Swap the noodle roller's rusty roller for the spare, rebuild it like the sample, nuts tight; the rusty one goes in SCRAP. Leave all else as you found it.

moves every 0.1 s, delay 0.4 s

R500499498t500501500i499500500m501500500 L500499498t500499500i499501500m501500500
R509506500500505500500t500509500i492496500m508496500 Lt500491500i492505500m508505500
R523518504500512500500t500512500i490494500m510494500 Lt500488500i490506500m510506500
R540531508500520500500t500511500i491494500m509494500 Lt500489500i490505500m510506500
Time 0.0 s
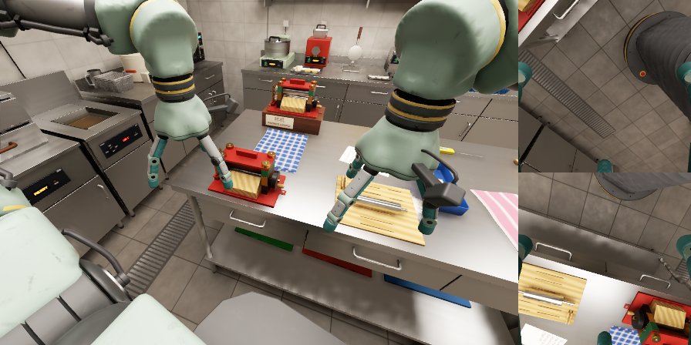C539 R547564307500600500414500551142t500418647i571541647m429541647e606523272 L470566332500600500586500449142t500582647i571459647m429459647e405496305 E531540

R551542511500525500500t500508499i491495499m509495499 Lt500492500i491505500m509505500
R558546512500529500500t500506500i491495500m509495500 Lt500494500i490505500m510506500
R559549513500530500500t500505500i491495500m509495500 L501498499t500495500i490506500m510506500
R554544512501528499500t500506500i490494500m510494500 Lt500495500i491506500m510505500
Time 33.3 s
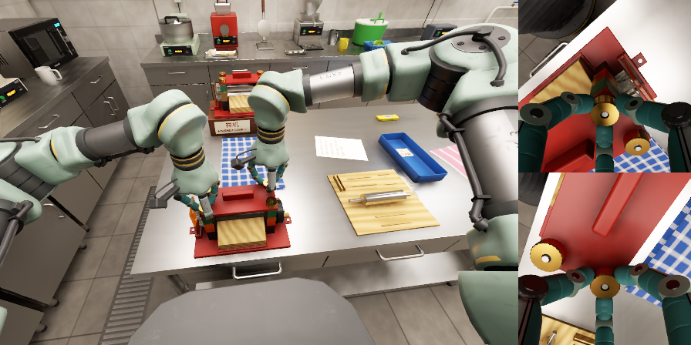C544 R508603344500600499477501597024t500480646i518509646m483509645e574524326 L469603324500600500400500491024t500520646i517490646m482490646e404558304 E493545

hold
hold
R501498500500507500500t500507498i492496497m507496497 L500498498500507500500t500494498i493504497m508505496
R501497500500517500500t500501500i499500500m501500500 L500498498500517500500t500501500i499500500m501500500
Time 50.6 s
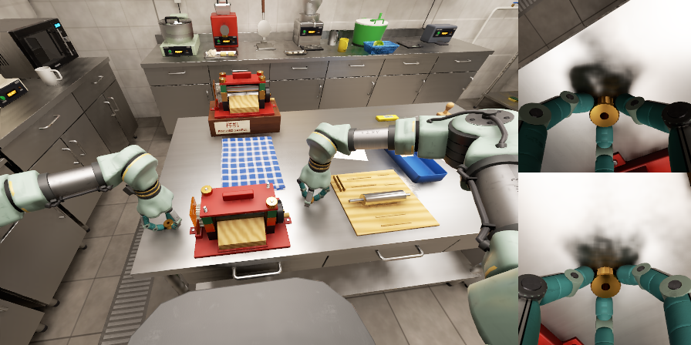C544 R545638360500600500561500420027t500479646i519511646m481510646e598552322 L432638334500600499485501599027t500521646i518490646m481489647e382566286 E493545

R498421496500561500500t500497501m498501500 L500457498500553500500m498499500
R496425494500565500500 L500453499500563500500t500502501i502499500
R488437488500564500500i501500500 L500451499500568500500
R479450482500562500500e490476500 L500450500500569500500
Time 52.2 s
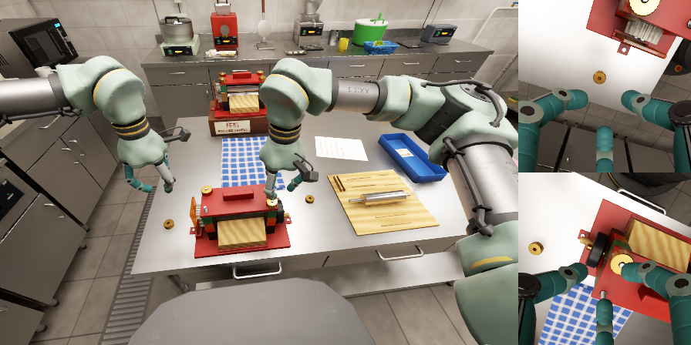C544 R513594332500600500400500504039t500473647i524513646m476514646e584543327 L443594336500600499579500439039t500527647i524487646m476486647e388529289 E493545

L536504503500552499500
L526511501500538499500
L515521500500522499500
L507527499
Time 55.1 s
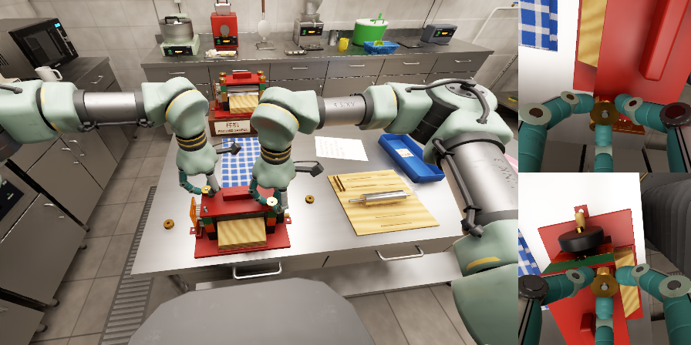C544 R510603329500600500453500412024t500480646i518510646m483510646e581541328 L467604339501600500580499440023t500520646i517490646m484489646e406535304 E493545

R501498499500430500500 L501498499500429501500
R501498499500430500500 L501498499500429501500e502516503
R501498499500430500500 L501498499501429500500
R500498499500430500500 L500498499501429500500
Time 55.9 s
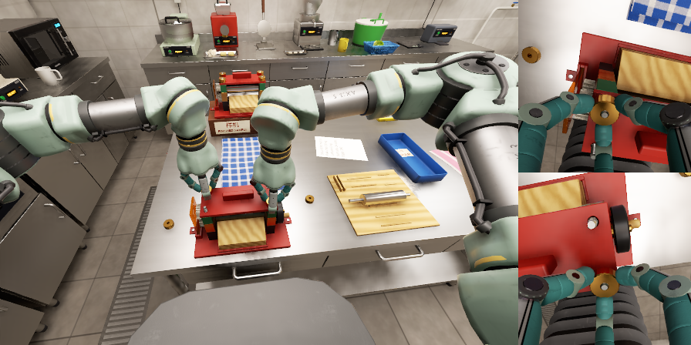C544 R510603330500600500590500456024t500480646i518510646m483510646e579532327 L467603339500600500556500583023t500519646i517490646m484489646e405544305 E493545

R500498498500430500500t500514494i484491492m519490490 L500498499500430500500m517515489
R500498498500430500500t500512495i486492493m517491491 L500498499500429500500
R500497499500430500500t500510496i487493494m514492493 L500498498500429500500
R501498499500430500500 L500498498500429500500
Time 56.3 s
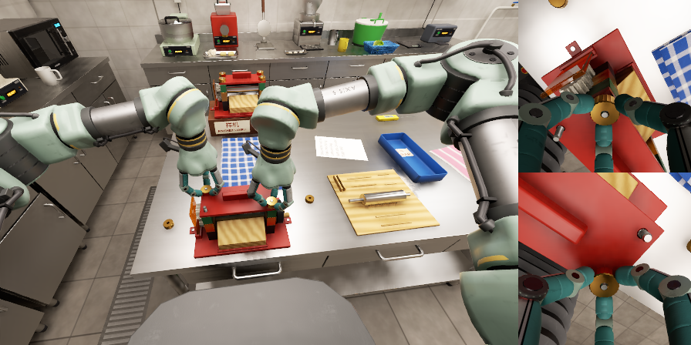C544 R510603330500600500594500534024t500480646i518510646m483509646e579528326 L467603339500600500479500598023t500519646i517490646m484490646e405549306 E493545

R500498499500430500500 L500498498500429500500
R501498498500430500500 L500497498500429500500
R501498498500431500500 L500497498499429500500e503507501
R501498498500434500500 L500497498499433500500
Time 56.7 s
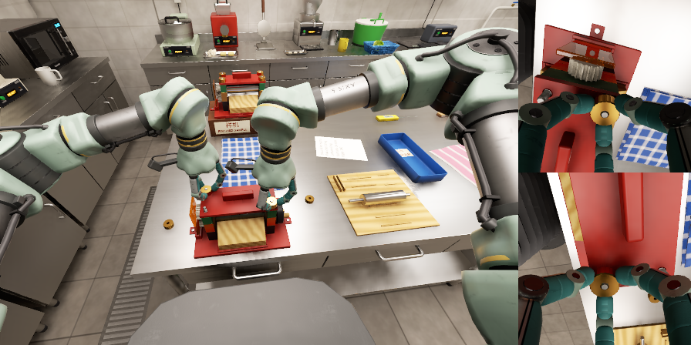C544 R510603329500600500532500595024t500480646i518510646m483510646e578524325 L467603339500600500410500543023t500519646i517490646m484490646e406557306 E493545

R501498499500453500500 L500498498500452500500
R500498499500474500500t500511495i486492493m516492492 L500498498500474500500
Rt500512494i484491491m518490490
Rt500514493i482490490m519489489
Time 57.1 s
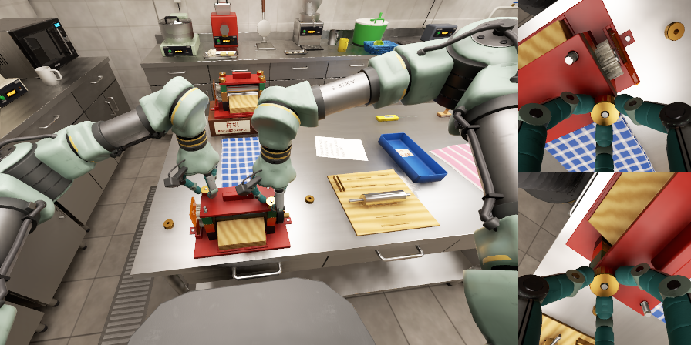C544 R510603329500600500463500593024t500480646i518510646m483509646e577522324 L467603339500600500403500474023t500519646i517490646m484490646e407560306 E493545

Rt500510496i487493494m514492493
hold
R501498499501503500500t500505498i493496497m507496497 L500498498500504500500t500492497i491506496m509508495
R501498499501510500500t500501500i499500500m501500500 L500498498500511500500t500501500i499500500m501500500
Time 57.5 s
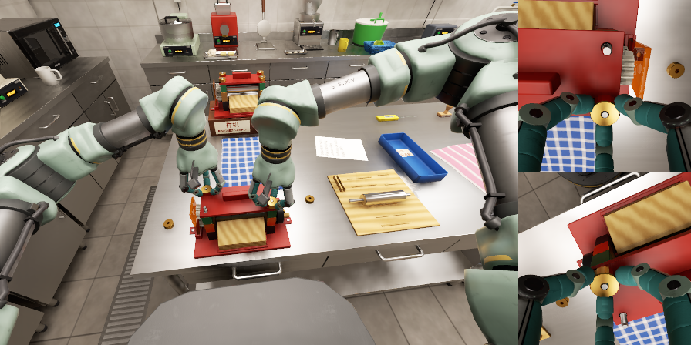C544 R510603329500600500429500570024t500480646i518510646m483510646e577521324 L467603339500600500423500436023t500519646i517490646m483490646e408561306 E493545

R501498498500526500500t500499500i501501500m499501500 L500497498500526500500t500502500i501499500m499499500
R500497498500547500500t500497500i502501500m498501500 L500496498500547500500t500503500i503499500m498499500
R500496499500564500500i501501499m497500499 L500495498500564500500m498499499
R500495499500573500500 L500494499500574500500t500502500
R500494499500577500500 L500494499500577500500
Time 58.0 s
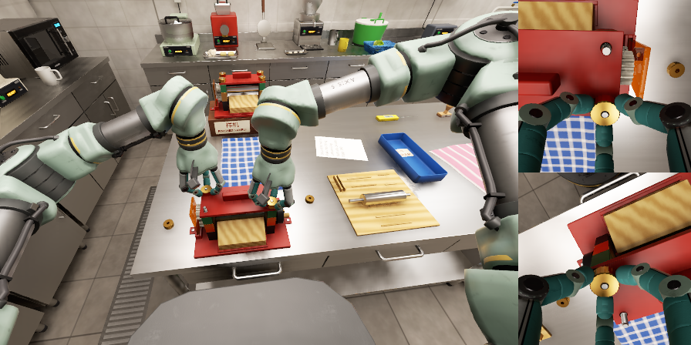C544 R510603329500600500431500572025t500480646i519510646m483510647e577521324 L467603339500600499421500439025t500520646i517489646m483490647e408561306 E493545

R500495498500578500500m499501500 L500495499500578500500m500499500
R500496498500578500500t500499500m499501501 L500496499500578500500m499499500
R500497498500578500500i501501501m499501501 L500497499500578500500t500501500i501500500
R500498499500578500500t500499500 L500497499500578500500
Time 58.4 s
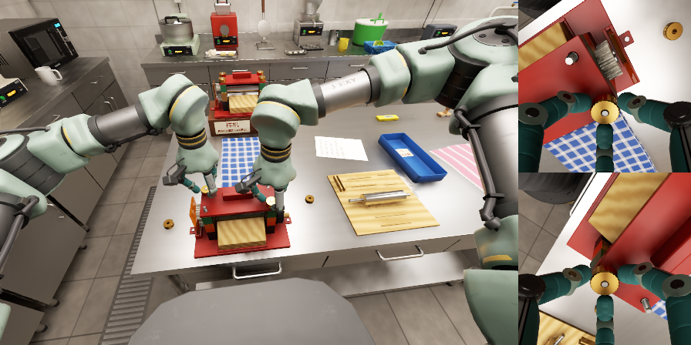C544 R510602330500600500486500599030t500477647i520512646m481511646e577522324 L467602339500600500400500496031t500523647i519488646m480488646e406555306 E493545

R500499499500578500500t500499500m499500500 L500498498500577500500i502500500
R500499499500577500500 L501499498500577499500
R500499499501577500500 L501499498500577499500
R501499499501578500500 L500498499500578499500
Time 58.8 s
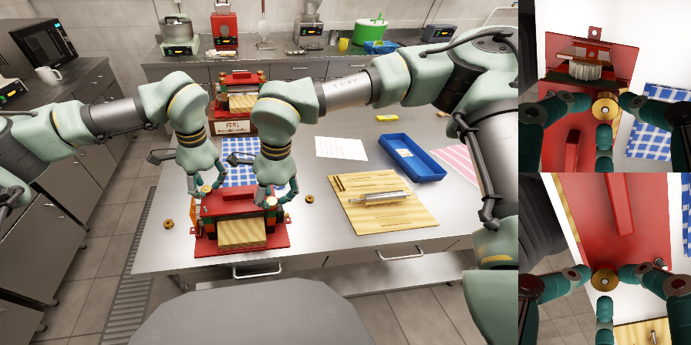C544 R510601329500600500568500573032t500476646i521512646m479512647e578525325 L467601339499600500435500576032t500524647i520488646m479488646e406547306 E493545

R501499498500578500500 L500498499500578500500
R501499498500578500500 L500498499500578500500e503490500
R500499498500578500500 L500499499500578500500
R500499499500578500500 L500500499500578499500
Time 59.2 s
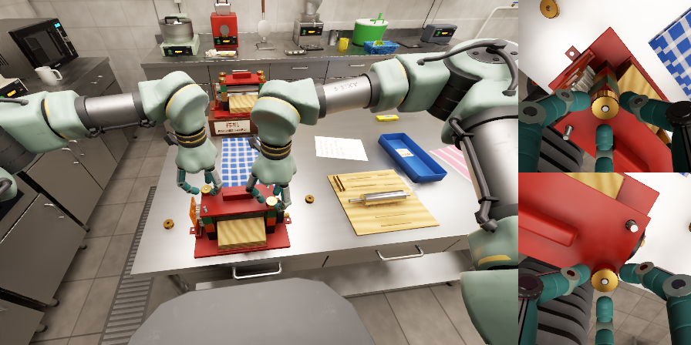C544 R510601330500600500598500482034t500475647i522513647m478512647e579530326 L467601339500600500528500596034t500525647i522488646m479487646e405540305 E493545

R500501499500578500500e498514503 L500501499500578499500
R499502499500577500500 L500502499500578499500
R500504499500577500500 L500503499501578500500
R500504498500578500500 L500504498500577500500
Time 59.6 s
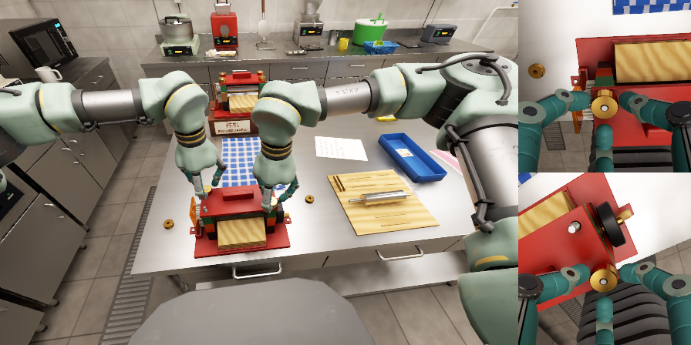C544 R510601329500600500557500418034t500475647i522513647m478512647e580533327 L467601339500600500588500548034t500525647i522488646m479487646e406537304 E493545

R500504499500578500500 L500503499500578500500
R500502499500578500500 L501502499500578500500
R500501499500578500500 L500501499500578500500
R500499498500565500500 L500499499500564500500
